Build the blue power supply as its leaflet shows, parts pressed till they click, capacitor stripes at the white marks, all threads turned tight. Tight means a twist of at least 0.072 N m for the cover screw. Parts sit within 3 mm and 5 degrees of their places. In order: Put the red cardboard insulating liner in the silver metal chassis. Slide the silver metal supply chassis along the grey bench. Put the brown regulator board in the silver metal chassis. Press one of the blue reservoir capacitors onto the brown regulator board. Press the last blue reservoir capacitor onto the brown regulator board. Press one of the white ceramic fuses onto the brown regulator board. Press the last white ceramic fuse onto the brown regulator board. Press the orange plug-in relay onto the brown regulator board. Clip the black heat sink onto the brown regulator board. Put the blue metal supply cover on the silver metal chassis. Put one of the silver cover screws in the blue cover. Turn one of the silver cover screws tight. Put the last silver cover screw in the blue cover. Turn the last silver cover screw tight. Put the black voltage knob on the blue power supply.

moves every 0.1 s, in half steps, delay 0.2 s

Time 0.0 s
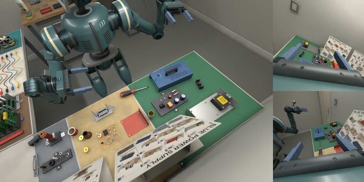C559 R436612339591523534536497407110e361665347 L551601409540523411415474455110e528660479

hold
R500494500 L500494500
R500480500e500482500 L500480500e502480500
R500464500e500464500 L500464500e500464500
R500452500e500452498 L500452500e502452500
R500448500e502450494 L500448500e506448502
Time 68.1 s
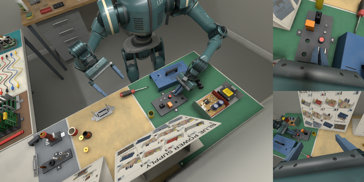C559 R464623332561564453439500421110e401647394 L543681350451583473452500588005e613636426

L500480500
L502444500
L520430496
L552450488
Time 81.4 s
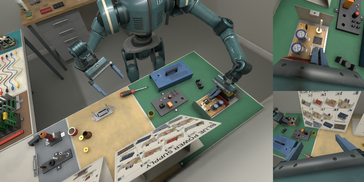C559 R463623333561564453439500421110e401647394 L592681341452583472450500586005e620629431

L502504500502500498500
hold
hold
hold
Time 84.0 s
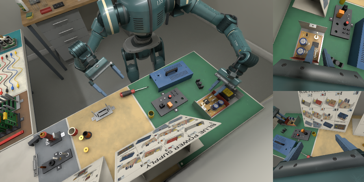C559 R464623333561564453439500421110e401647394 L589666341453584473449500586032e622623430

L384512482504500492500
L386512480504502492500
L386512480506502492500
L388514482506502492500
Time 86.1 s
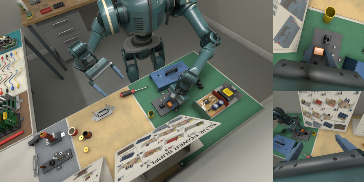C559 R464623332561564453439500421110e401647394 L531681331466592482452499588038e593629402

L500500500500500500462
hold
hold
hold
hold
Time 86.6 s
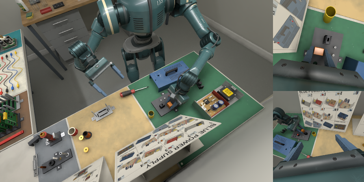C559 R464623332561564453439500421110e401647394 L531681331466592482452499588028e593629402

hold
L500494500
L500468500
L502436500
L514418502
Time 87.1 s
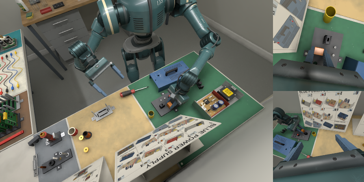C559 R464623332561564453439500421110e401647394 L531680331466592482452499588026e593629402

L528418504
L560442506
L590468506500498500500
L608484508
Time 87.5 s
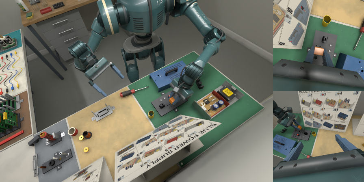C559 R463623332561564453439500421110e401647394 L534665331466592482452500588026e597622402

L612488508
L614490508500498500500
L614490508
L612492508
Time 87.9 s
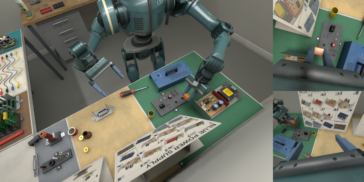C559 R464623332561564453439500421110e401647394 L555660333466592482451500587026e608619409

L606496506
L582524504500498498500
L556552502
L526572502
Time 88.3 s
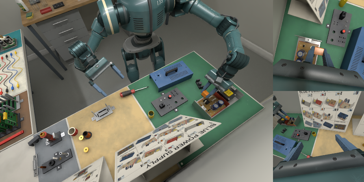C559 R464623332561564453439500421110e401647394 L578659334466592482450499587026e616617417

L508570500
L500546500
hold
hold
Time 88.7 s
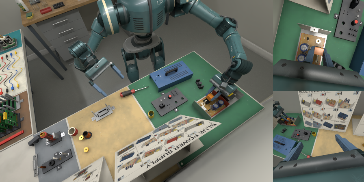C559 R464623332561564453439500421110e401647394 L586670335467593481450500586026e616621419

hold
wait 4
L500500498
L500504498
L500506498500502500500
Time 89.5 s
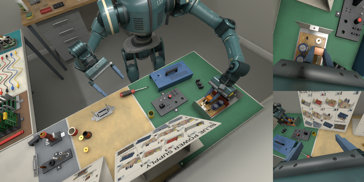C559 R464623332561564453439500421110e401647394 L586674335467593481450500586026e616622419

L500510498
L500510500
L500510500
L500508500
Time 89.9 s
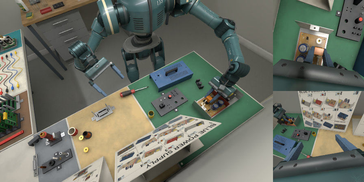C559 R464623332561564453439500421110e401647394 L586674334467593481450500587026e616622419

L500508500
L498508498
hold
hold
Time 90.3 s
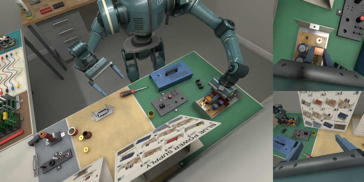C559 R464623333561564453439500421110e401647394 L586676335467593482450500587026e615623419

L498510498
L498514498
L498518498
L498522498
L498526498
L498530498
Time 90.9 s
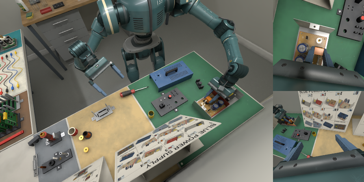C559 R463623333561564453439500421110e401647394 L586677335467593481450500587026e615623419

L498534498
L498536498
L500540498
L500544498
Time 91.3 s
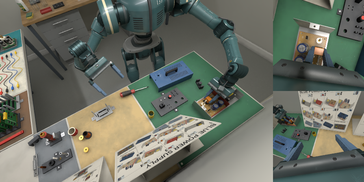C559 R463623333561564453439500421110e401647394 L586677335467592481450500587026e615624419

L500548498
L498548498
L500554498
L500558498
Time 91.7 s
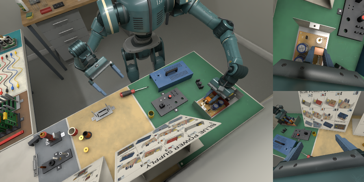C559 R463623333561564453439500421110e401647394 L586678335466592481450500587026e615624419

L502506494502500500500
hold
hold
hold
